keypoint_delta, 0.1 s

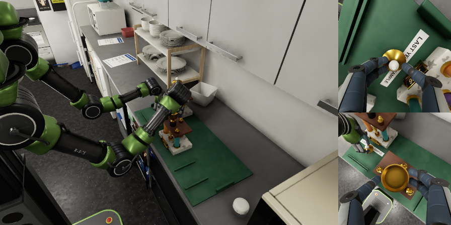R 14 627 798, 19 87 46, 93 0 -38, 59, tips 0 -38 146, 12 38 147, -12 37 147. L -56 811 1042, 0 100 0, 57 0 82, 30, tips 0 24 145, 12 -23 146, -12 -22 146. Base. Camera 1856, 0 62 78, 100 1 0

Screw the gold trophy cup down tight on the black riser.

R500502501504500499495500502t500500500m500500500 L500500500502500504497500496t500500500i500500500m500500500 B500500500
